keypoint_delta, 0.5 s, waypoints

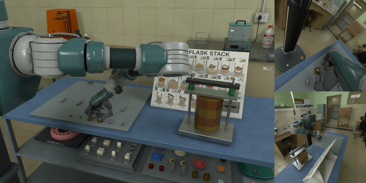R -174 523 874, 0 100 -1, -99 0 -11, 24, tips 17 19 106, 17 74 108, 6 44 75, -10 40 66, -22 39 59. Base. Camera 1397, -1 41 91, 100 2 0

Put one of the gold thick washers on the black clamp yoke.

R501523501504501501495501501t500501500i500501500m501500500r500500500l500500500 B500500500
